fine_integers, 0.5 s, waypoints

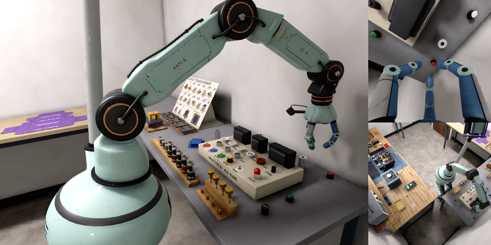R 605 -125 141, 8 1 -100, 99 10 8, 37, tips 0 -26 146, 23 13 146, -23 14 146. Base. Camera -104 -574 493, 39 86 -33, 90 -43 -5
60469,-12537,14119,20722,22831,905,3710,0,-2641,14635,2295,1328,14638,-2302,1357,14644,0,0,0

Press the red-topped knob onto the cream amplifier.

65871,-16042,6121,20923,22358,1097,3718,0,-2590,14624,2301,1272,14655,-2335,1366,14654,-7,12,0
